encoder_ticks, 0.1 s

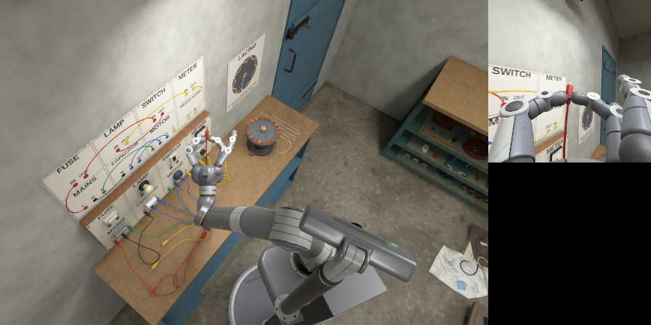R joints -95 21 -46 129 104 -109 97, 532 240 1457, 85 -30 44, -33 -94 0, 5, tips 0 -16 158, 30 94 177, 0 12 161, -30 94 177. Torso joints 887. Base. Camera -119 443 2381, 47 -26 -85, -38 -92 7
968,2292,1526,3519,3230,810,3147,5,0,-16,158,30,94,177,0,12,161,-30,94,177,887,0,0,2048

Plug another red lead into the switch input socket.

968,2292,1526,3519,3230,810,3147,0,0,-9,154,30,94,177,0,-1,153,-30,93,177,887,0,0,2048
